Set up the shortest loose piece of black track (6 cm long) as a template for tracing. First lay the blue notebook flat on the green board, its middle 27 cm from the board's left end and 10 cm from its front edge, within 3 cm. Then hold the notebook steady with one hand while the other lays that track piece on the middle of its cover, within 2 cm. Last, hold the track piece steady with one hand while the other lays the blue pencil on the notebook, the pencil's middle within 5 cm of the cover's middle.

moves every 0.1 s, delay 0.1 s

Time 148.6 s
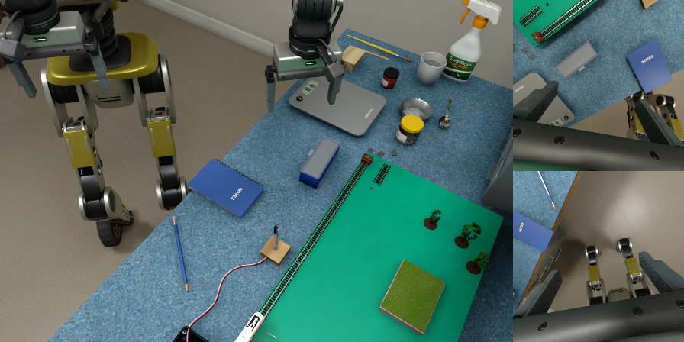C552 R422623383500600500402500480110e350569378 L524642397500600500402500480110e527585469

hold
L501501501
L503505504501497499500
L506512509502493498500
L508520514503489498500
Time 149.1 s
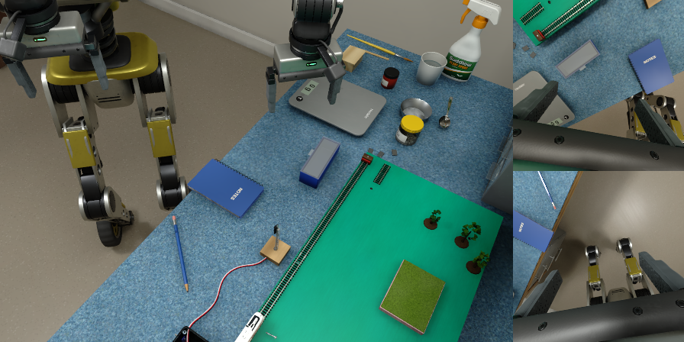C552 R422623384500600500402500480110e350569378 L525643398501600501403501477110e527585469

L508527518504486497500e506527510
L506534519504484495500e506534510
L501540518504482494500e505540508
Re501500500 L493543514503482494500e503544503
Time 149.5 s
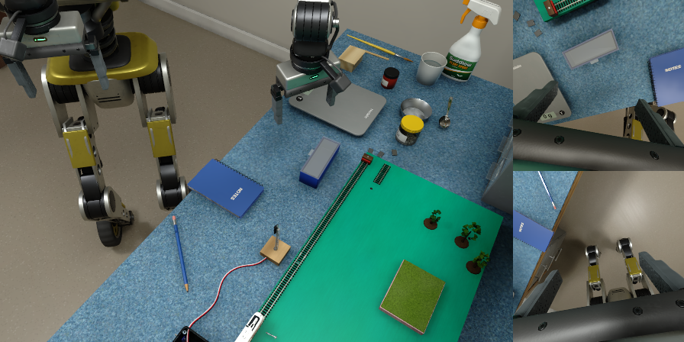C552 R422623384500600500402500480110e350569378 L528659407506599508412509454110e530601474

L485543507502483493500e501548498
L477541499499484492500e498549492
L469535489496486491500e495548483
L463528482493488490500e491547476
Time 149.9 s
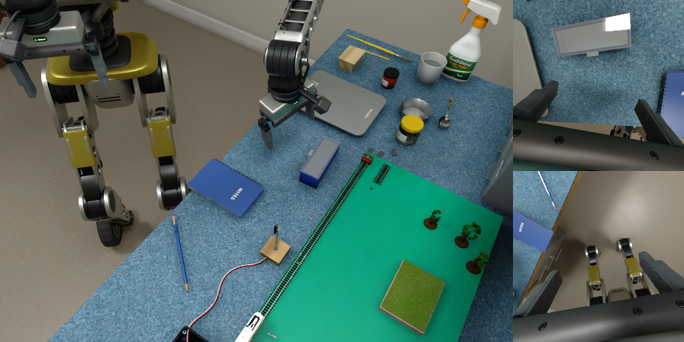C552 R422623384500600500402500480110e350569378 L518676406515598510427518434110e529621470

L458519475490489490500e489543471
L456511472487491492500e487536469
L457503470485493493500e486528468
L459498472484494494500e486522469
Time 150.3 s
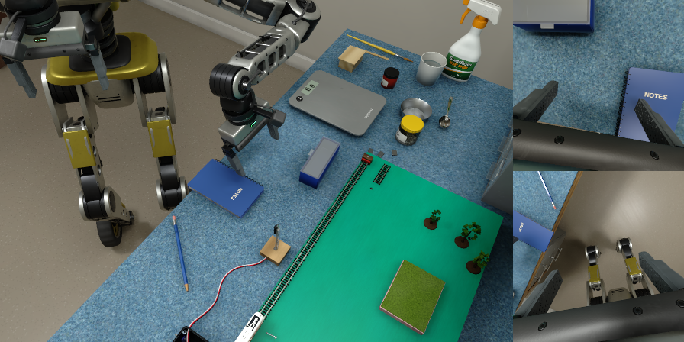C552 R422623383500600500402500480110e350569378 L500681394528596495439514422110e524638456

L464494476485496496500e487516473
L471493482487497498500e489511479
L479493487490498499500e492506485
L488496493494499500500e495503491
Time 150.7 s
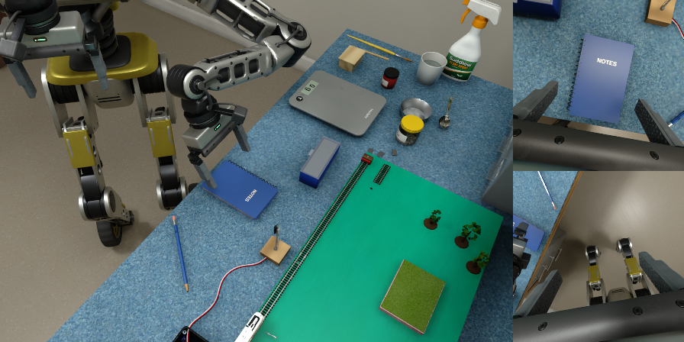C552 R422623384500600500402500480110e350569378 L487679385534592479444501417110e519643446

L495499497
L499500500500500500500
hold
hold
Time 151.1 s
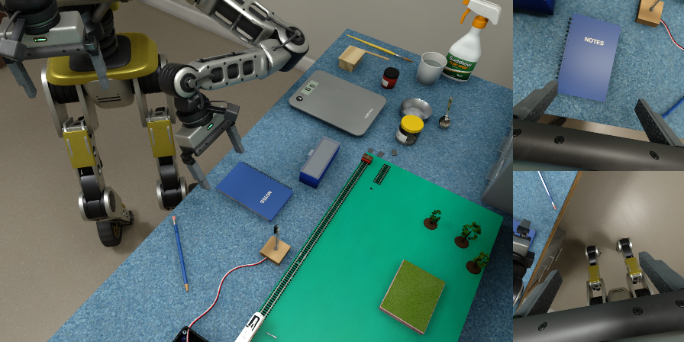C552 R422623384500600500402500480110e350569378 L486678385534591477444500417110e519644445

L508504499
L516508497
L525512496
L530514496
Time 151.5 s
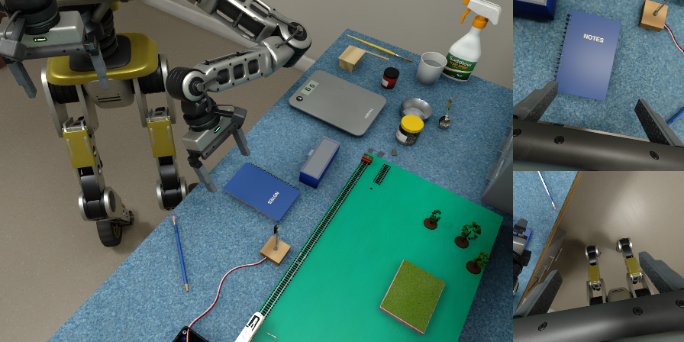C552 R422623384500600500402500480110e350569378 L490681384534591477444500417110e520642448

L531514496
L528513496
L522510496
L515506498
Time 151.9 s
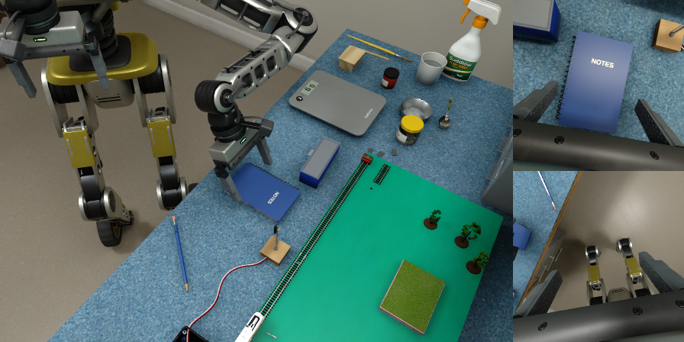C552 R422623384500600500402500480110e350569378 L504687382534591478444500417110e524638456

L507503499
hold
L500500500
hold
L500501500
L499506501
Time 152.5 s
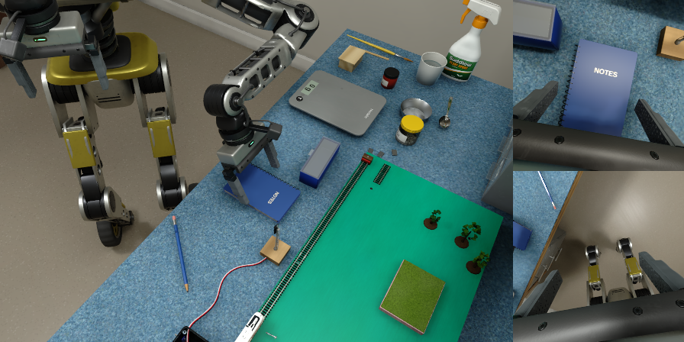C552 R422623384500600500402500480110e350569378 L506688382534591477444500417110e524637457

L498511502
L498513502
L499512501
hold
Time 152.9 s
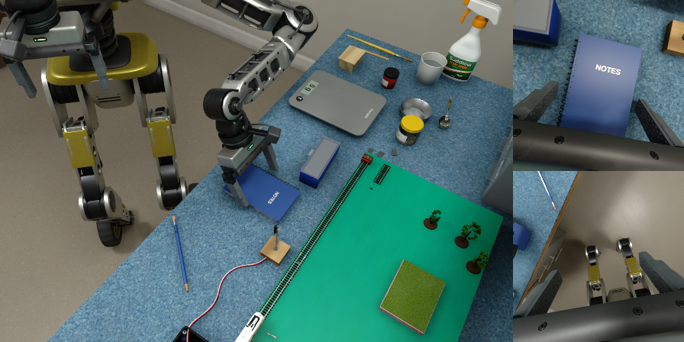C552 R422623384500600500402500480110e350569378 L505692383534591477444500417110e524639457

L500502500
hold
L500500500500499500460
L500500500500499500460
L500500500500500500460
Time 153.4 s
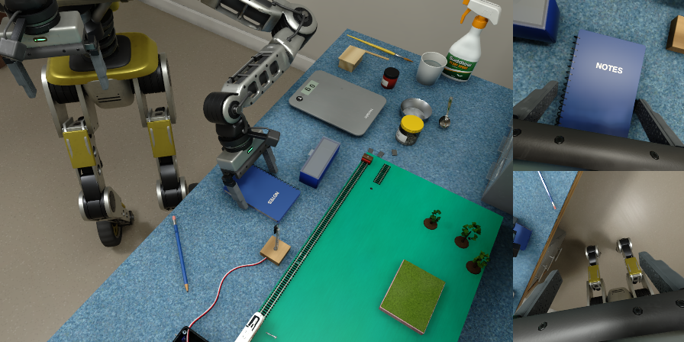C552 R422623384500600500402500480110e350569378 L505693383534591478445500417110e523639457

L500500500500500500490
L500500500500500500490
L500500500500500500490
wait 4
L501489499
L503476497
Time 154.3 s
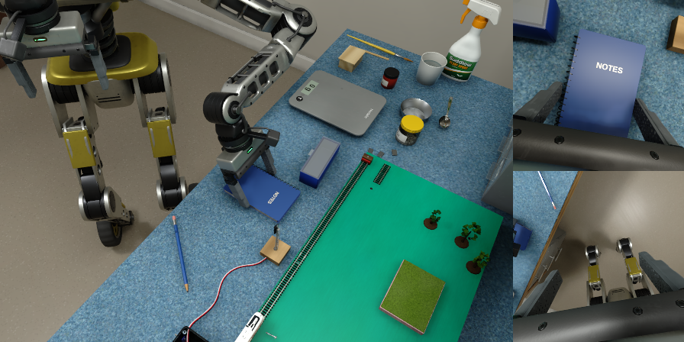C552 R422623383500600500402500480110e350569378 L505692383534591478445500417099e524639457

L506463493
L507456491e505485492
L511452488
L515454483
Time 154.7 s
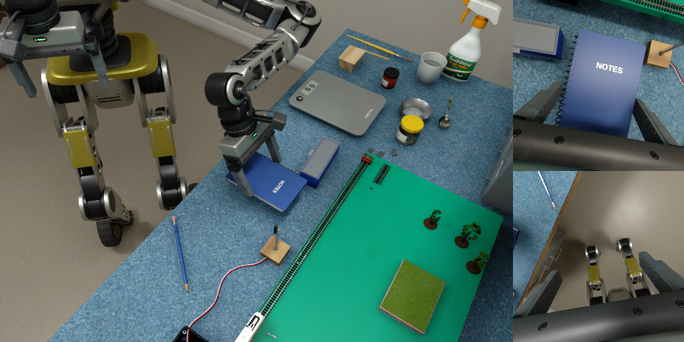C552 R422623383500600500402500480110e350569378 L509674379534591478445500417099e525633454

L521463475
L528473469
L532485464
L534493462
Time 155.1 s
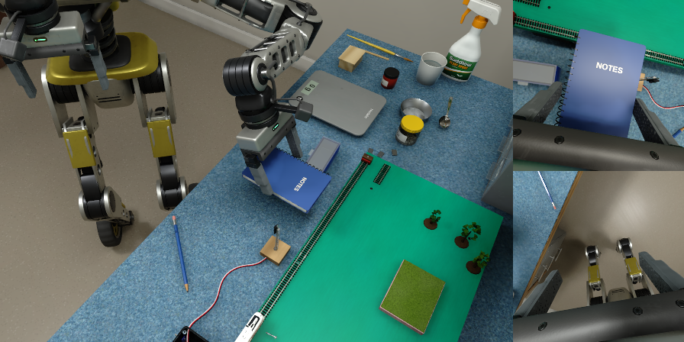C552 R422623384500600500402500480110e350569378 L521662366533592478445500417099e524631444

L534498461
L535501461
L535504461
L534508461
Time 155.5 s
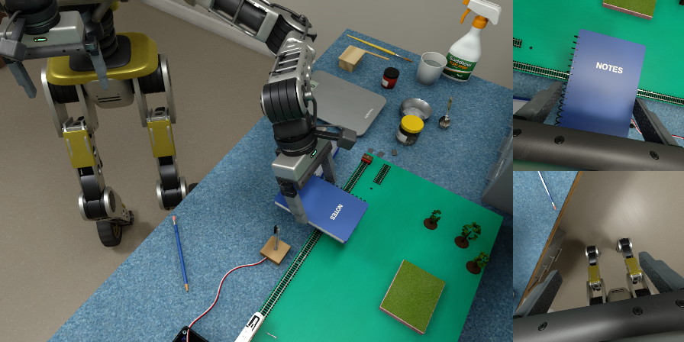C552 R422623384500600500402500480110e350569378 L536662350533592478445500417099e519630432

L531518465
L527527470
L520530479
L512529486
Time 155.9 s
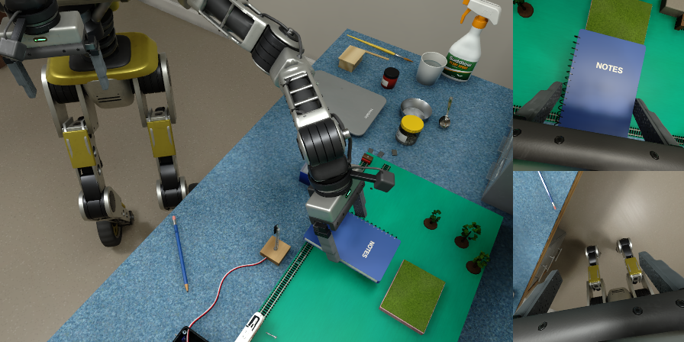C552 R422623383500600500402500480110e350569378 L547670338533592478445500417099e513629421

L506523493
L504517497
L506510496
L508504494
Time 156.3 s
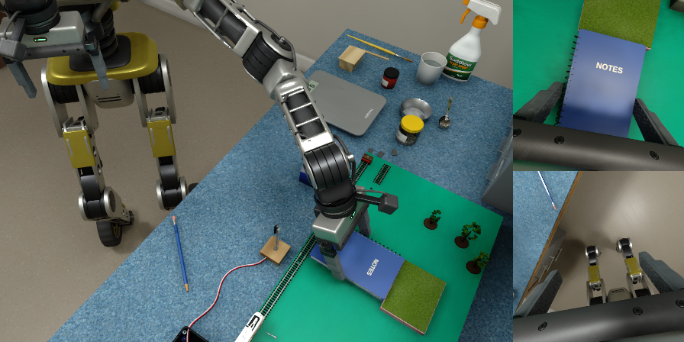C552 R422623384500600500402500480110e350569378 L550679336534591478445500417099e509630417

L506503495
L503504498
L500503500
hold
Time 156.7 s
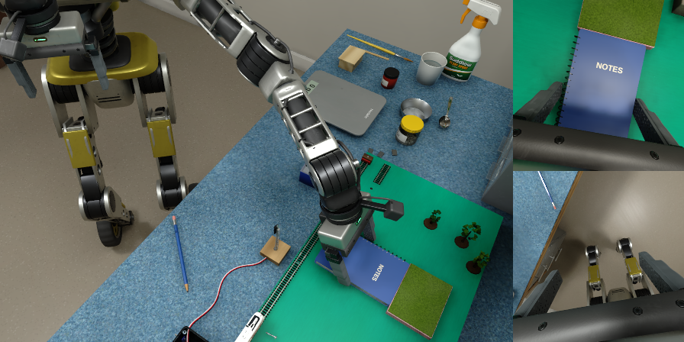C552 R422623384500600500402500480110e350569378 L552681334534591478445500417099e506629413

hold
hold
L500501500500501500511
hold
L500501500500500500500
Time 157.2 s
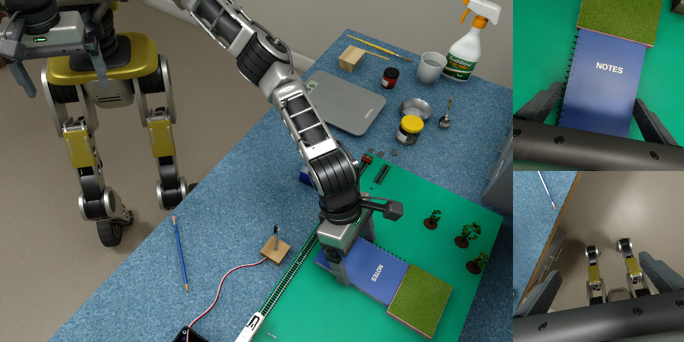C552 R422623384500600500402500480110e350569378 L552681334534591477444500417110e506629413

L500500500
L500494500
L500485500
L500480500
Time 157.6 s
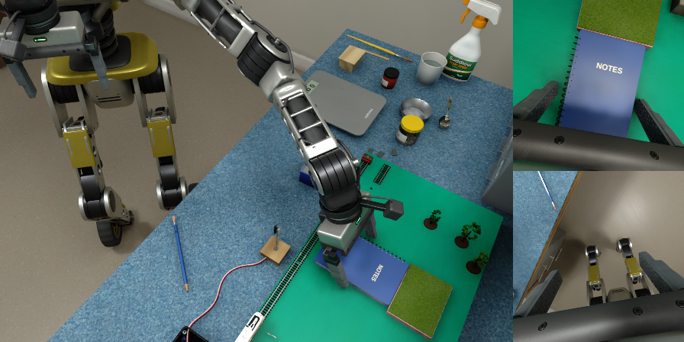C552 R422623383500600500402500480110e350569378 L552678334534591477444500417110e507628414

L500481500
L501486500
hold
L500499500
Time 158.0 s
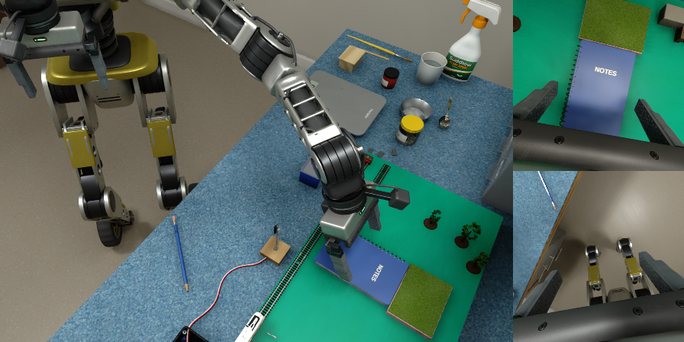C552 R422623384500600500402500480110e350569378 L552672334534591477444500417110e508626414

hold
hold
L501509499
L503518498
L503521498
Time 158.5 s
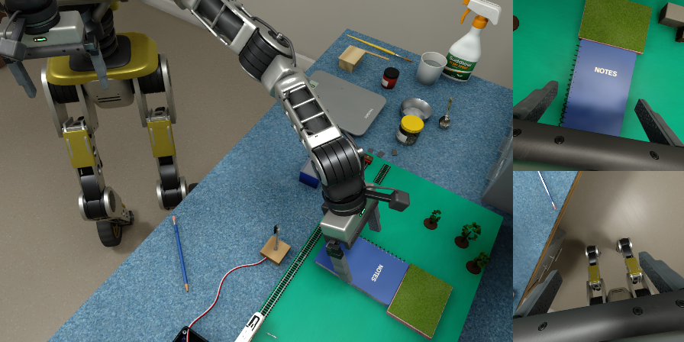C552 R422623384500600500402500480110e350569378 L552675334534591477444500417110e507626413

L501517499
L500510500
hold
hold
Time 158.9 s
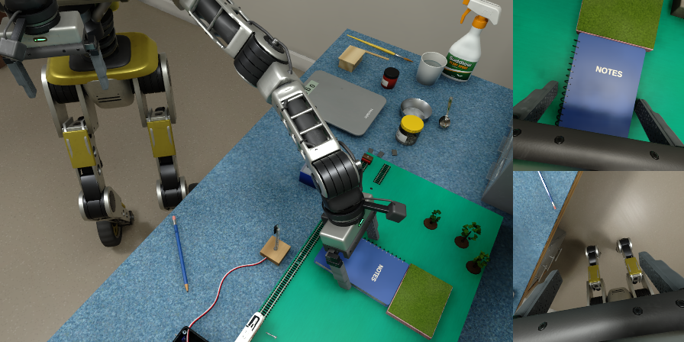C552 R422623384500600500402500480110e350569378 L553681333534591477444500417110e505628412

L500500500500500500460
L500500500500500500460
L500500500500500500460
L500499500500500500490
L500499500500500500490
L500499500500500500490
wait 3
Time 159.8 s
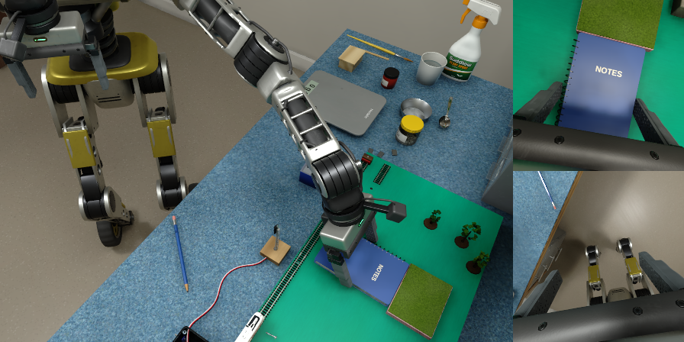C552 R422623383500600500402500480110e350569378 L553681333534591477444500417099e505628412

hold
L497488502
L493475505e515498513
L488464511e521497520
L481459517
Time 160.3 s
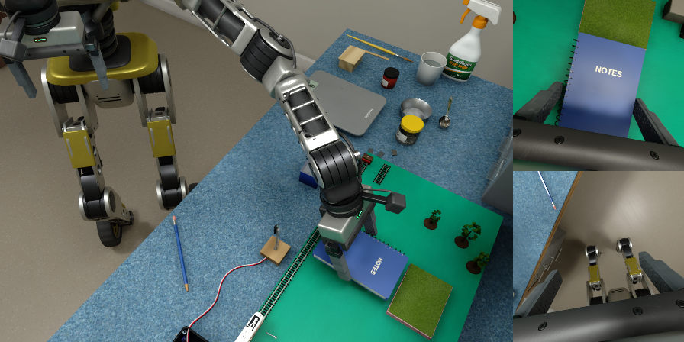C552 R422623383500600500402500480110e350569378 L550671335534591477444500417099e510627417

L472465525
L465475531
L461486535
L459493536
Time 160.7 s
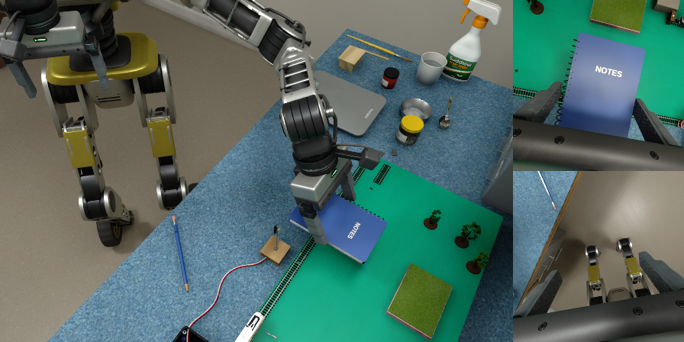C552 R422623383500600500402500480110e350569378 L535660348534591477444500417099e518630430

L457498537
L457500537
L458500537e507503519
L458501537e506501516
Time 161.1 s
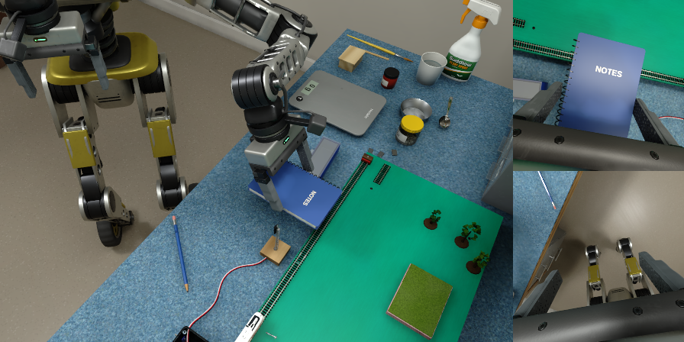C552 R422623383500600500402500480110e350569378 L519659361534591477444500417099e521632438

L458506536e506499514
L460513535e504499511
L465525531e501505510
L470537526
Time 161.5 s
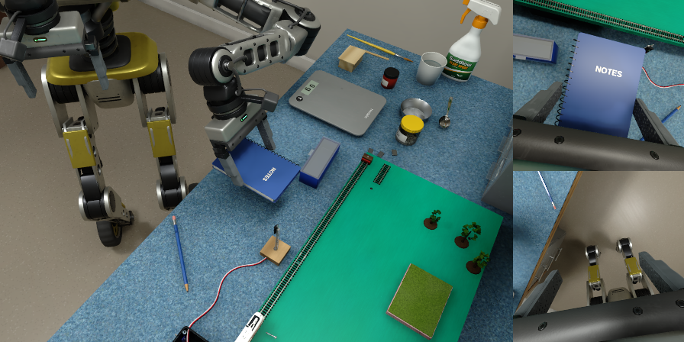C552 R422623384500600500402500480110e350569378 L500665377534591477444500417099e524633445

L477546519
L484549513
L488545510
L491537508
